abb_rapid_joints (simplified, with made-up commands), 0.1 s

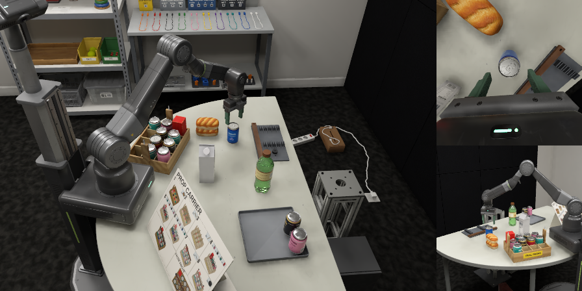R joints -60 59 59 0 62 -83, 437 520 143, 0 0 -100, 60 80 0, 76. Torso joints 478. Base. Camera 649 -879 1184, -15 74 -65, 98 22 2
MoveAbsJ [-59.9,59.2,59.0,-0.2,61.9,-83.3], v10, fine, tool0;
g_MoveTo 76.2;
Set_torso [477.8];
Set_base [0.0,0.0,0.0];

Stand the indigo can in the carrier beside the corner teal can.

MoveAbsJ [-60.0,61.3,59.6,-0.2,59.2,-83.2], v150, fine, tool0;
Set_base [0.0,-0.1,0.0];
